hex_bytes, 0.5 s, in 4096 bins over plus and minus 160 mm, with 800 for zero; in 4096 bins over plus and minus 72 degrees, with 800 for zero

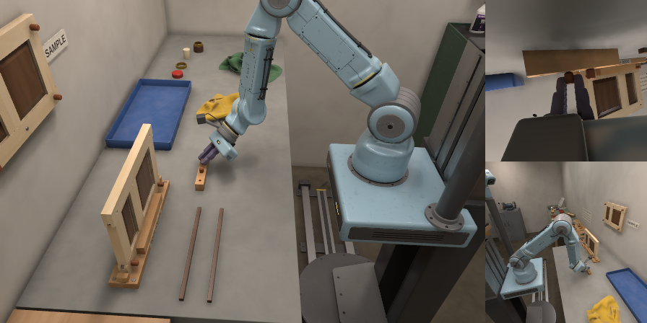R -105 700 873, -69 64 -34, 45 1 -89, 11. Base. Camera 745, 1 63 77, 100 -2 0

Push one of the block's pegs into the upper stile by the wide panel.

6F28037187FD8037E1FFF800800800
